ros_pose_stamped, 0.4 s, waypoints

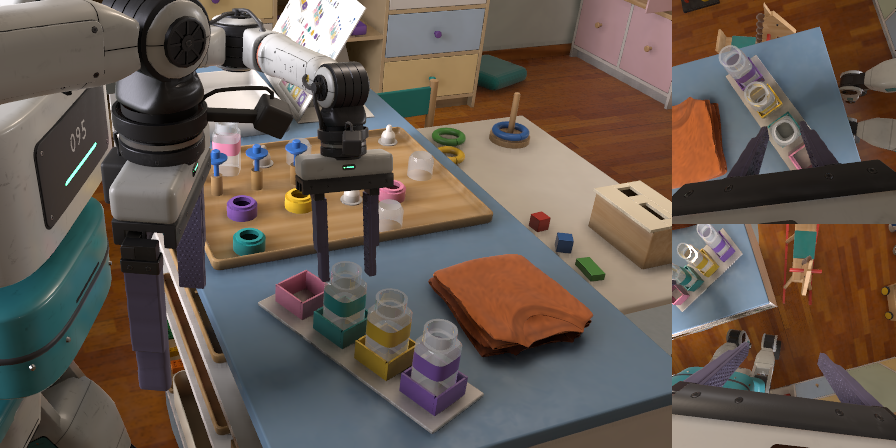R 301 -219 323, 0 0 -100, 0 -100 0, 128. L 445 177 120, 10 -28 -96, -94 -33 0, 57. Base. Camera 452 -757 760, -2 85 -52, 100 6 5
right_pose: {position: {x: 0.3013, y: -0.2188, z: 0.3229}, orientation: {x: -1.000, y: 0.000, z: 0.000, w: 0.001}}
right_gripper: {position: 0.1280}
left_pose: {position: {x: 0.4450, y: 0.1767, z: 0.1200}, orientation: {x: 0.806, y: -0.573, z: 0.122, w: 0.087}}
left_gripper: {position: 0.0574}
base: {forward: 0.0000, left: 0.0000, turn_left: 0.000}

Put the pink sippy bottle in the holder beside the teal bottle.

left_pose: {position: {x: 0.4416, y: 0.1838, z: 0.1399}, orientation: {x: 0.806, y: -0.573, z: 0.120, w: 0.086}}
left_gripper: {position: 0.0579}
base: {forward: -0.0003, left: 0.0000, turn_left: 0.000}
